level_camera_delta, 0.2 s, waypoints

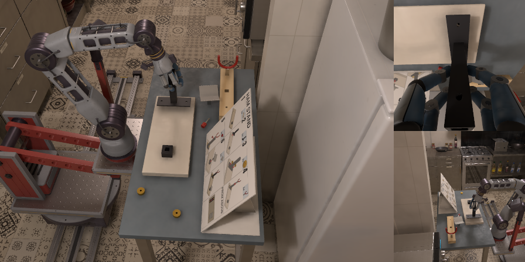R -99 966 1064, 38 92 -2, 6 0 100, 19, tips 19 -18 146, 18 18 146, -18 5 145, -18 -5 145. Base. Camera 1121, -1 76 65, 100 2 0

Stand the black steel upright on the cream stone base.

R500501500500500500485t500527486i500461476m500466475r500534475
